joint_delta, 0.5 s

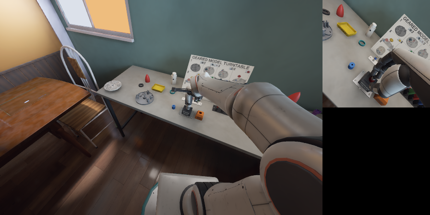R joints -5 -9 127 -26 31 18, 559 30 95, 0 -1 -100, 99 -14 0, 23, tips 21 46 177, 34 88 178, 9 91 179, -14 57 94, -30 55 84. Torso joints 369. Camera 20 162 635, 68 6 -73, 8 -100 0

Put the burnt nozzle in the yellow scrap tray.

R485525476489505521495t500500500i499498500m500492498r500501500l500501500
